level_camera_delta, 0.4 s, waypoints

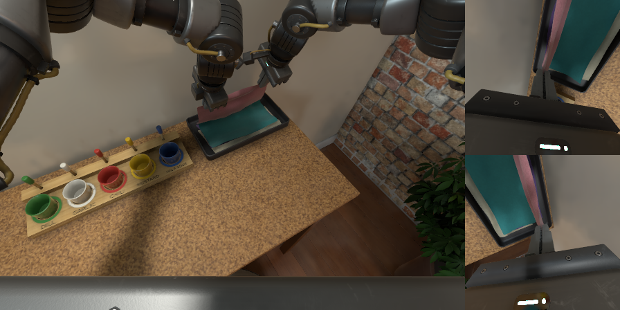R 94 460 586, -19 92 35, -45 -40 80, 2. L -76 462 492, -20 92 35, 44 40 -81, 2. Base. Head 0 56. Camera 1440, 0 83 56, 100 0 0

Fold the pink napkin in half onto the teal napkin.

R511515482497500498503 L510516482497500498503 B500500500 E500500
